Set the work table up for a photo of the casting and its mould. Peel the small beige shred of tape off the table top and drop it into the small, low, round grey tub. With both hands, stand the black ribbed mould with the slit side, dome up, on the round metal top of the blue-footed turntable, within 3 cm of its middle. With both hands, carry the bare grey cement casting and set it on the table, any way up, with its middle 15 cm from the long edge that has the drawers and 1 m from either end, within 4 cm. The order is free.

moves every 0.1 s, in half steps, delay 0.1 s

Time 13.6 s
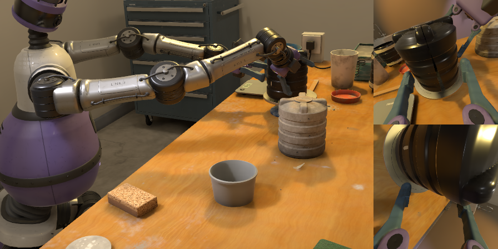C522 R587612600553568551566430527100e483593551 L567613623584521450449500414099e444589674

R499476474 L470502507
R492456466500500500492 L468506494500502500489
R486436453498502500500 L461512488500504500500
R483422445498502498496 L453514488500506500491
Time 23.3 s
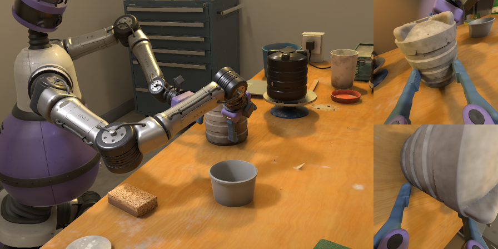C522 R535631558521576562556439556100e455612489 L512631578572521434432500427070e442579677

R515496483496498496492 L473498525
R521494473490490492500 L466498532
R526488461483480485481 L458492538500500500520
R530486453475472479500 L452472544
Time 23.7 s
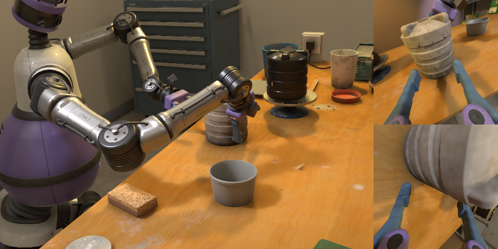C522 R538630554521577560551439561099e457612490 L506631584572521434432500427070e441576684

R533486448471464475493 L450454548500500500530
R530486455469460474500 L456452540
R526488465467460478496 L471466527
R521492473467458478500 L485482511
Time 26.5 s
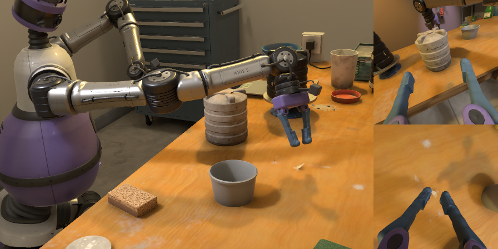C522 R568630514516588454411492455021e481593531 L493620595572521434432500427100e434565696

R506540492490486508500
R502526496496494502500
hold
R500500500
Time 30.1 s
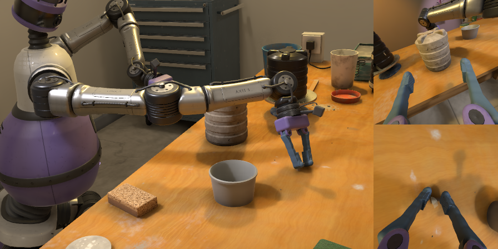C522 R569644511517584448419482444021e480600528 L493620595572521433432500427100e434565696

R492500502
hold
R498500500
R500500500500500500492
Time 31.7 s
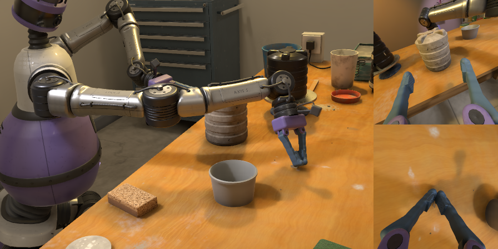C522 R567643512517584448419482444000e479601525 L493620595572521433432500427100e434565696

hold
hold
R498488502
R494468504
R482440491
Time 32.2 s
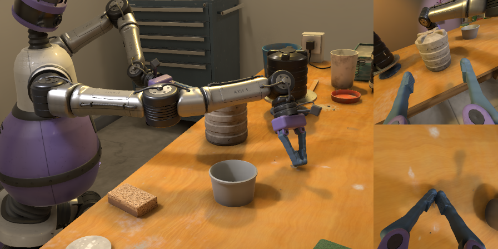C522 R567643512517584448419482444000e479600524 L493620595572521433432500427100e434565696

R473418477
R458416464504504500500
R444428457506508500500
R427458446512514499500
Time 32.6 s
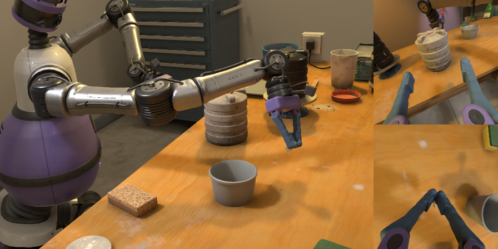C522 R561627508517584449419483444000e475595515 L493620595572521433432500427100e434565696

R415486440516518497500
R409500438516520497500e429508404
R407504437518522497500
R409504440518522497500
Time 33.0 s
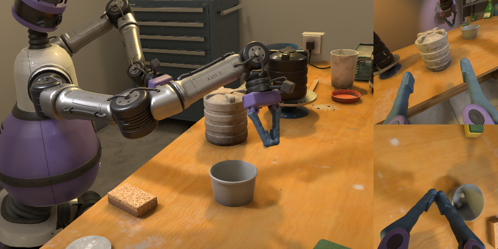C522 R543621495514588456412491453000e462595495 L493620595572521433432500427100e434565696

R411510440518520499500
R428524450516516499500
R450540462512512499500
R475546477506508500500
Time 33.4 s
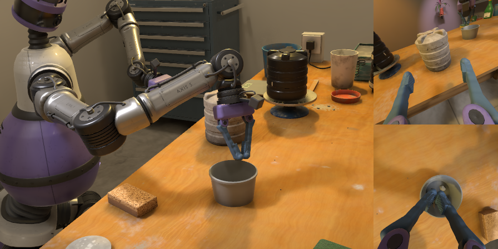C522 R524623483511593466406499465000e445597480 L493620595572521433432500427100e434565696

R494544490
R500528498
R500508498
hold
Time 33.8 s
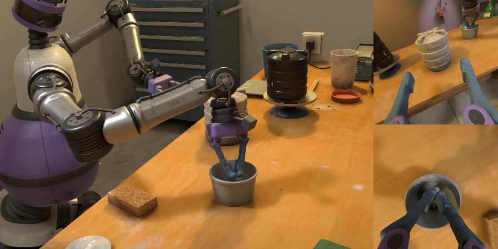C522 R521632480510594468405499468000e441599477 L493620595572521433432500427100e434565696

hold
R500500500500500500536
hold
hold
hold
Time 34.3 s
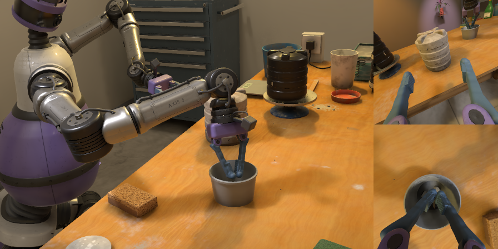C522 R521632480510594468405499468004e440599477 L493620595572521433432500427100e434565696

hold
hold
hold
hold
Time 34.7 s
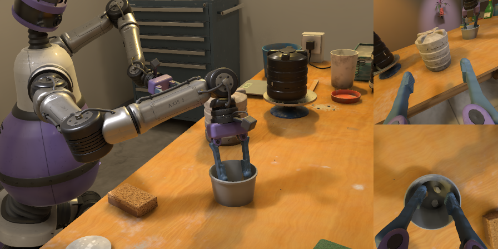C522 R521632480510594468405499468042e440599477 L493620595572521434432500427100e434565696

R500496500
R500478502
R500456504500500500504
R496432506
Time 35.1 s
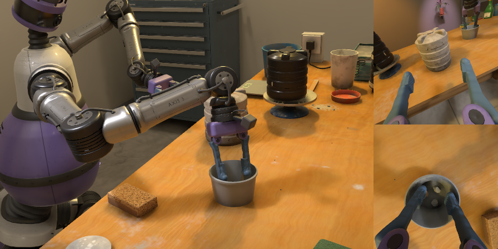C522 R521630480510594468405499468042e441598477 L493620595572521434432500427100e434565696

R490420510500500500524
R485434511
R482458509e496484500
R480468509e488474495
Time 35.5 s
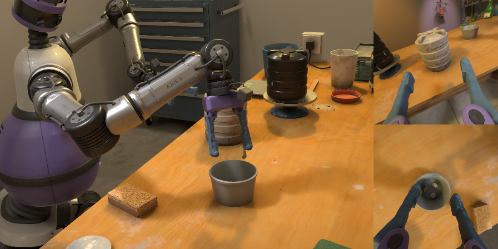C522 R519615482511594468405500468066e444596479 L493620595572521433432500427100e434565696

R479468511e484468495
R479468513500500500523e482464495
R477468511e482464495
R475468511e480464495
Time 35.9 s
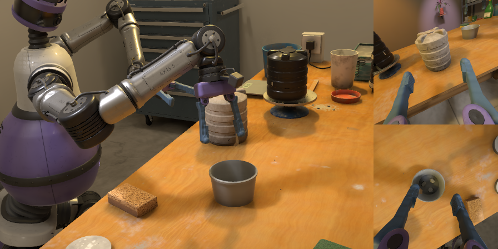C522 R515608484511594468405500468080e440589477 L493620595572521434432500427100e434565696

R475470513e482462497
R475470513500500500511e480466497
R475468511e482466499
R478472509e482470499
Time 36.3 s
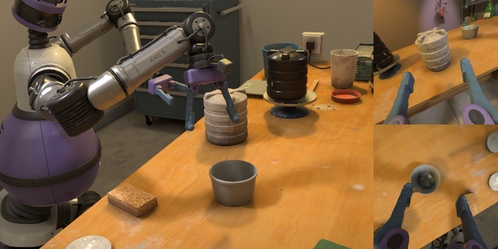C522 R509601487511594467405500468100e436582476 L493620595572521433432500427100e434565696

R486484505e490482500
hold
hold
hold
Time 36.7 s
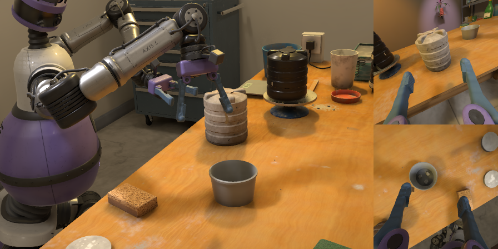C522 R506597488511594467405500468100e433578476 L493620595572521433432500427100e434565696

hold
hold
hold
hold
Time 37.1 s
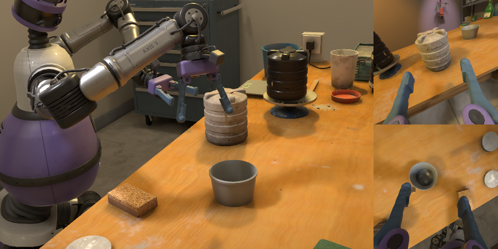C522 R506597488511594468405500468100e433578476 L493620595572521434432500427100e434565696

hold
hold
hold
hold
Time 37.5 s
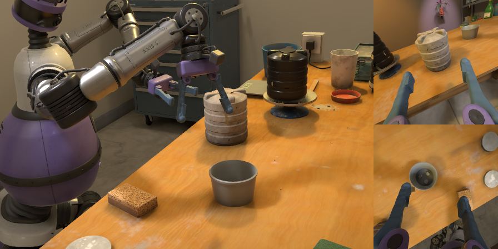C522 R506597488511594468405500468100e434578476 L493620595572521433432500427100e434565696

hold
hold
hold
hold
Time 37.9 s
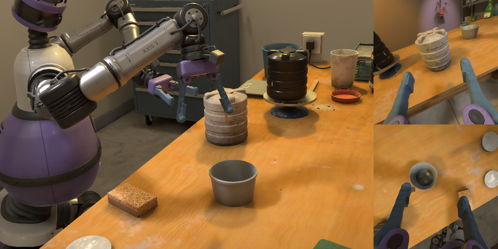C522 R506597488511594468405500468100e434578476 L493620595572521433432500427100e434565696

hold
hold
hold
hold
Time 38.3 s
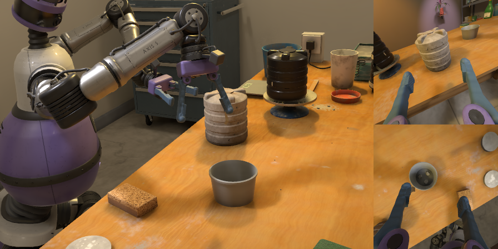C522 R506597488511594468405500468100e434578476 L493620595572521433432500427100e434565696

hold
hold
hold
hold
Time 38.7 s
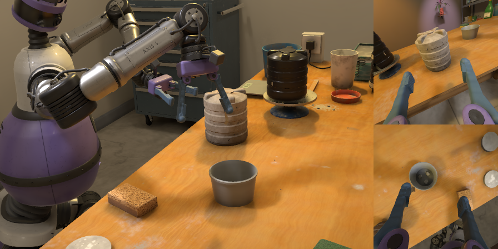C522 R506597488511594468405500468100e434578476 L493620595572521433432500427100e434565696

hold
hold
hold
R516522493500500500479
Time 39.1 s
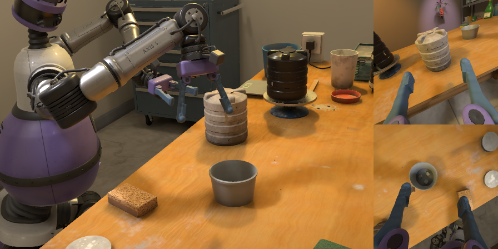C522 R506597488511594468405500468100e434578476 L493620595572521434432500427100e434565696

R535546484500500500460e516520503
R549568476500500500460e522532503
R555578473500500500460e524528505
R547580476500500500460
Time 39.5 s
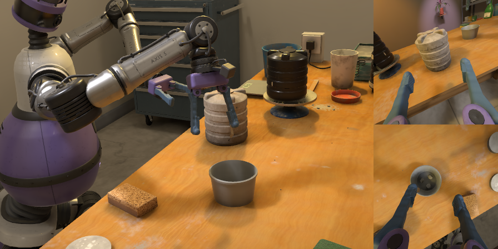C522 R513606485510594468405499468065e437581477 L493620595572521434432500427100e434565696

R535578482500500498463
R521570489
R508562496e502526496
R502552500e496528494
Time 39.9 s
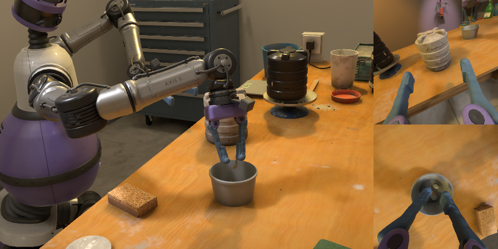C522 R521623481510594468405499468021e439585477 L493620595572521434432500427100e434565696

R500544500
R500524500
R500508500
hold
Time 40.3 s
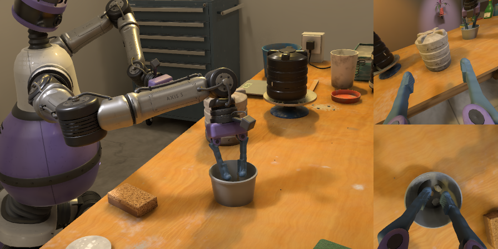C522 R521632481511594468405500468021e439590476 L493620595572521434432500427100e434565696

R500500500500500500489
hold
hold
hold
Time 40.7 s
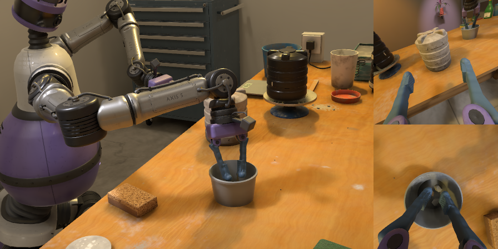C522 R521633481511594468405500468010e439590476 L493620595572521433432500427100e434565696

R500500502500500500490
hold
hold
hold
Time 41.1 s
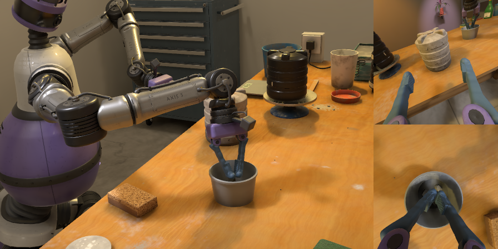C522 R521632481511594468405500468000e439590476 L493620595572521434432500427100e434565696

hold
hold
hold
hold
R500500500500500500539
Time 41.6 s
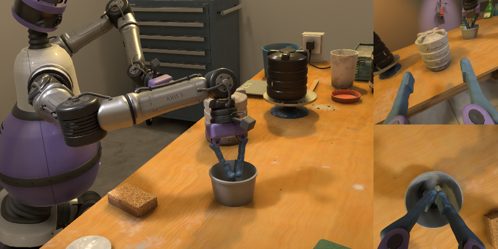C522 R521632481511594468405500468000e439590476 L493620595572521434432500427100e434565696

hold
hold
hold
hold
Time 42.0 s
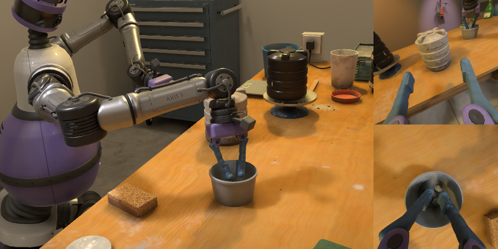C522 R521632481511594468405500468024e439590476 L493620595572521434432500427100e434565696

hold
hold
hold
hold
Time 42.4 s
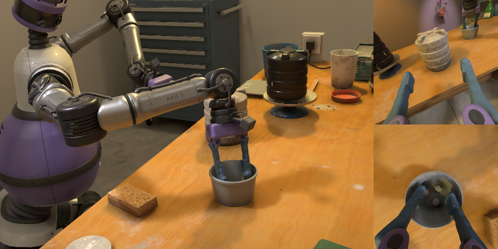C522 R521632481511594468405500468045e439590476 L493620595572521434432500427100e434565696

hold
hold
hold
hold
